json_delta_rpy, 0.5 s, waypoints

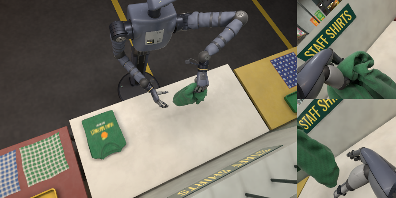R 448 60 231, 31 91 -26, 95 -32 0, 96, tips 15 -12 123, 21 106 124, 4 106 125, -13 107 122, -28 104 102. L 518 180 503, 25 -6 -97, -94 25 -25, 13, tips 16 -24 125, 23 -53 126, 7 -51 127, -13 -49 123, -28 -49 110. Base. Camera 865 -364 1584, -31 19 -93, 27 96 11

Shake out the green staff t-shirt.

{"right": {"position": {"x": 22.5, "y": 61.2, "z": -10.0}, "rotation": {"roll": 0.4, "pitch": 0.3, "yaw": 0.3}, "thumb": {"thumb_x": 0.0, "thumb_y": 0.1, "thumb_z": 0.0}, "index": {"index_x": 0.0, "index_y": -0.1, "index_z": 0.0}, "ring": {"ring_x": 0.0, "ring_y": -0.1, "ring_z": 0.0}}, "left": {"position": {"x": 0.1, "y": 0.3, "z": 0.0}, "rotation": {"roll": 0.0, "pitch": 0.1, "yaw": 0.0}, "grip": 0.00, "thumb": {"thumb_x": 3.6, "thumb_y": -42.9, "thumb_z": -17.2}, "index": {"index_x": -4.5, "index_y": 23.6, "index_z": -11.0}, "middle": {"middle_x": -1.0, "middle_y": 13.4, "middle_z": -7.3}, "ring": {"ring_x": 1.4, "ring_y": 6.2, "ring_z": -3.0}, "little": {"little_x": 0.0, "little_y": 0.2, "little_z": -0.1}}}
